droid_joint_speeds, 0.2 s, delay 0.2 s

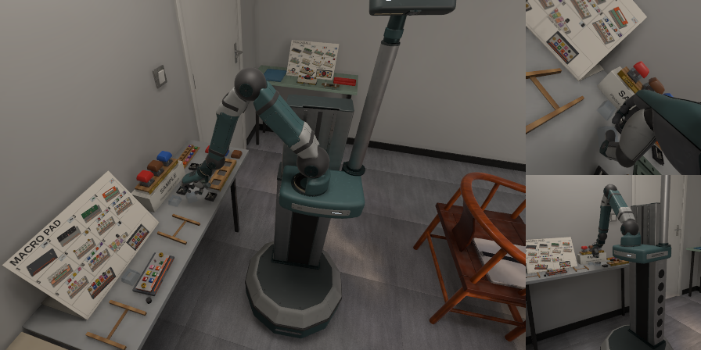R joints 94 35 126 -21 -2, 37 -498 832, -3 -5 -100, -4 -100 5, 7, tips 18 31 106, 18 63 108, 7 43 74. Torso joints 617. Base. Camera 836 -51 1691, -75 -12 -65, -17 99 1

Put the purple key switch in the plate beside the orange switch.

[0.00, 0.00, 0.00, 0.00, 0.00, 0.93, 0.000, 0.000, 0.000, 0.000, 0.000, 0.000, 0.000, 0.000, 0.000, 0.000, -0.319, 0.000, 0.01]
